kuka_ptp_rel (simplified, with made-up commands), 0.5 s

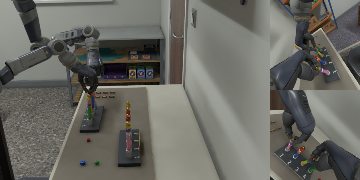R joints 27 0 -61 105 -15 -71 26, 411 -25 937, 0 0 -100, 99 17 0, 3, tips 13 37 124, 24 53 125, 6 57 126, -10 42 57, -22 41 51. L joints 42 17 -54 93 48 -87 -64, 413 87 937, 0 0 -100, -17 99 0, 3, tips 17 -38 124, 24 -57 125, 5 -54 123, -10 -42 56, -22 -42 51. Torso joints 729. Base. Camera 631 -1270 1462, -1 92 -39, 100 0 -3

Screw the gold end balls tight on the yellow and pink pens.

R: PTP_REL {A1 -0.08, A2 0.19, A3 -0.09, A4 -0.10, A5 0.04, A6 -0.07, A7 0.20}
R: GRIP(0.0)
R: SET_thumb({thumb_x 1.8, thumb_y -0.5, thumb_z -0.2})
L: PTP_REL {A1 0.02, A2 0.04, A3 0.03, A4 -0.09, A5 0.07, A6 0.01, A7 -0.07}
L: GRIP(0.0)
L: SET_thumb({thumb_x 3.7, thumb_y -0.2, thumb_z -0.3})
L: SET_index({index_x 0.2, index_y -2.1, index_z 0.6})
L: SET_middle({middle_x -0.2, middle_y 2.3, middle_z -0.7})
